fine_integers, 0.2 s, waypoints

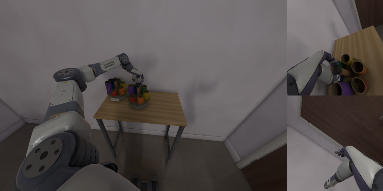R 536 -244 412, 88 47 11, 46 -88 5, 96, tips 15 -12 123, 21 106 124, 4 106 125, -13 107 122, -28 104 102. L 598 528 202, 0 1 -100, -89 46 0, 30, tips 13 -24 124, 24 -68 125, 6 -70 126, -10 -43 56, -22 -41 51. Head 41 37. Camera 116 56 587, 61 52 -60, 65 -76 0
53584,-24422,41214,-18409,-5052,-20710,9600,1493,-1203,12307,2112,10565,12424,394,10633,12532,-1255,10668,12163,-2815,10436,10223,59802,52777,20182,-16329,26728,159,3044,1330,-2380,12430,2407,-6838,12543,572,-7010,12575,-1012,-4330,5586,-2181,-4148,5114,7084,6445

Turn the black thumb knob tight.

53593,-24433,41211,-18416,-5045,-20714,9600,1492,-1200,12307,2112,10562,12425,393,10631,12533,-1256,10666,12164,-2815,10434,10224,59816,52769,20155,-16340,26733,165,3537,1335,-2193,12432,2415,-7178,12551,569,-7172,12583,-1018,-4245,5724,-2101,-4060,5178,7081,6446
